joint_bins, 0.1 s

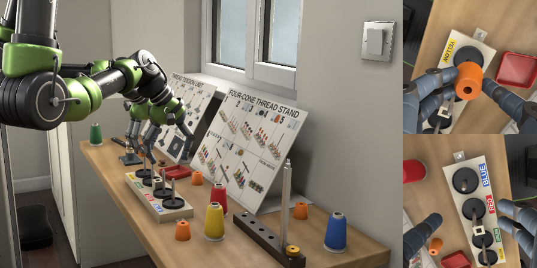R joints -45 -21 120 -31 -73 -127, 323 -55 155, 0 0 -100, -100 9 0, 66, tips 0 -42 145, 12 41 147, -12 41 147. L joints -28 -30 119 -34 -66 -120, 311 162 119, 0 0 -100, 91 42 0, 24, tips 0 21 145, 12 -21 146, -12 -20 146. Torso joints 726. Base. Camera 28 -1095 513, 33 90 -27, 94 -34 1

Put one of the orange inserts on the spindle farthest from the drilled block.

128 128 128 128 128 128 134 128 128 128 128 128 128 128 128 128 127 128 125 127 130 130 19 128 128 128 128 128 128 128 128 128 128 128 128 128
